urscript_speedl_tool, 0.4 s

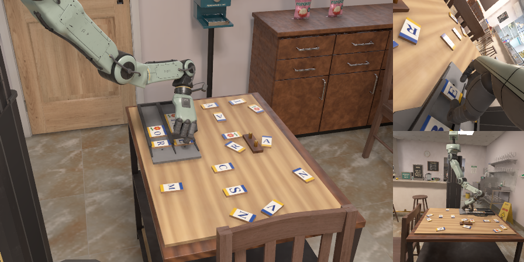R -44 895 1406, -24 97 -10, 26 -3 -97, 33, tips 22 19 132, 21 92 132, 8 52 90, -14 48 79. Base. Camera 944, 1 52 85, 100 -1 0

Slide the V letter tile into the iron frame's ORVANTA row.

speedl(in_tool([0.077, 0.191, -0.043, -0.05, 0.13, -0.24]), a=5)
rq_move(185)
set_thumb([0.000, 0.000, 0.000])
set_index([0.000, 0.000, 0.000])
set_middle([0.000, 0.000, 0.000])
set_ring([0.000, 0.000, 0.000])
set_base([0.000, 0.000, 0.000])
